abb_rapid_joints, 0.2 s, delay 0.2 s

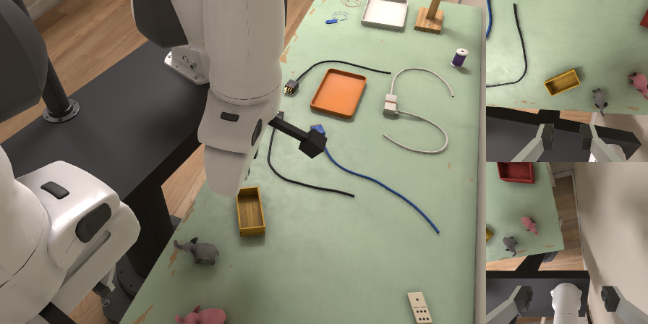R joints -1 -30 1 154 0 55 -1, 426 -363 250, 0 0 -100, 0 -100 0, 80. L joints 32 9 17 127 -4 45 65, 422 -45 169, 0 1 -100, 24 -97 -1, 30. Camera 634 -372 610, -37 55 -75, 84 54 -2
T_ROB_R: MoveAbsJ [-1.2,-29.6,0.7,154.4,0.4,55.2,-0.8], vmax, fine, tool0;
T_ROB_R: g_MoveTo 80.0;
T_ROB_L: MoveAbsJ [31.8,8.9,16.6,127.1,-4.1,44.8,65.2], vmax, fine, tool0;
T_ROB_L: g_MoveTo 29.6;

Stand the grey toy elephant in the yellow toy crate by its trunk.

T_ROB_R: MoveAbsJ [-1.2,-29.5,0.7,154.4,0.4,55.2,-0.8], vmax, fine, tool0;
T_ROB_L: MoveAbsJ [39.7,19.1,17.6,120.2,-8.7,41.9,83.7], vmax, fine, tool0;
